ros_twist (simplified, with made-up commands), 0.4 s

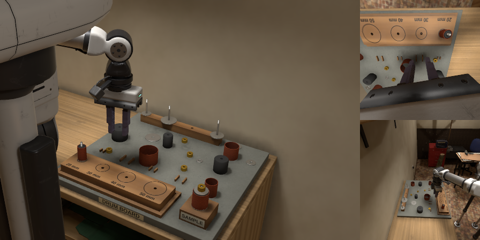R 596 50 941, -1 0 -100, -21 98 0, 28. Base. Camera -163 -486 1455, 80 38 -46, 46 -89 7

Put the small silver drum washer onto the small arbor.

twist: {linear: {x: 0.152, y: -0.180, z: -0.034}, angular: {x: 0.00, y: -0.01, z: 0.40}}
gripper: {position: 0.028}
cmd_vel: {linear: {x: 0.000, y: 0.000}, angular: {z: 0.000}}
